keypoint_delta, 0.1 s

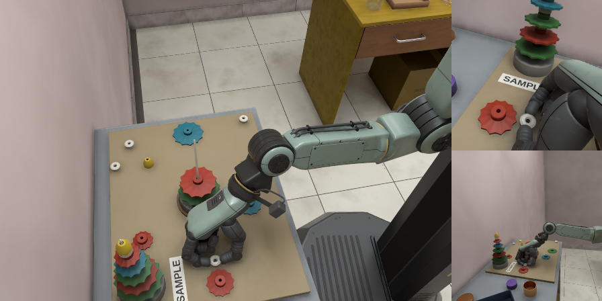R -20 773 314, 6 91 -42, -99 0 -14, 7, tips 23 36 128, 24 72 130, 8 53 88, -14 48 79. Camera 782, 0 79 62, 100 0 0

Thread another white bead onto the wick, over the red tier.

R500501500492500498506500500t500511495i502489494m500500497r500500497
